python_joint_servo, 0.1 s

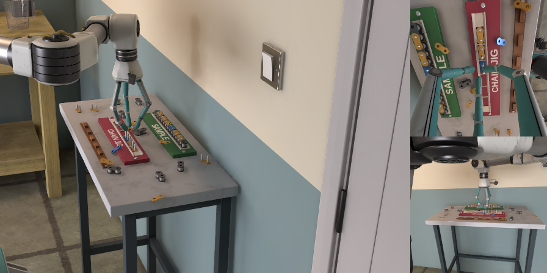R joints 94 58 -93 122 88 -88 -78, 519 -242 55, 3 -1 -100, -78 62 -2, 19, tips 0 -16 200, 13 8 200, -14 8 199. Torso joints 348. Base. Camera 13 -1834 756, 39 83 -40, 91 -41 3
arm.servo_j([1.634, 1.012, -1.626, 2.128, 1.531, -1.530, -1.354])
arm.gripper.move(0.019)
arm.move_thumb(0.000, -0.016, 0.200)
arm.move_index(0.013, 0.008, 0.200)
arm.move_middle(-0.014, 0.008, 0.199)
torso.move(0.348)
base.move(0.000, 0.000, 0.000)

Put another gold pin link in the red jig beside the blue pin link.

arm.servo_j([1.670, 1.048, -1.633, 2.081, 1.522, -1.521, -1.236])
arm.gripper.move(0.018)
arm.move_index(0.013, 0.008, 0.199)
arm.move_middle(-0.014, 0.009, 0.199)
torso.move(0.345)
